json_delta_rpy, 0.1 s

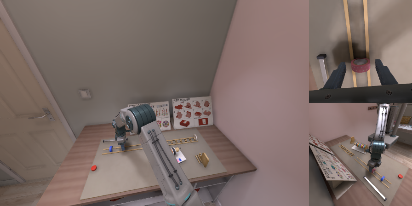R 573 272 59, 0 0 -100, -100 1 0, 59. Base. Camera 12 134 739, 85 -16 -50, -18 -98 0

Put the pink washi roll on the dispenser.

{"arm": {"position": {"x": 0.1, "y": 0.5, "z": -8.0}}}
